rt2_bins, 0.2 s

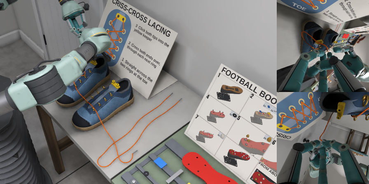R 555 177 212, -5 85 -53, -100 -4 3, 13, tips 0 -18 146, 12 7 147, -11 6 146. L 541 218 200, 28 -64 -71, 89 -11 45, 9, tips 0 -28 100, 4 -1 145, -4 -1 145. Base. Camera 461 -954 1000, 18 69 -70, 97 -26 0

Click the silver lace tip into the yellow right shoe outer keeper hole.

0 128 128 128 128 128 128 231 128 128 128 128 128 128 128 128 128 127 128 128 134 126 122 229 128 128 128 128 128 128 128 128 128 128 128 128
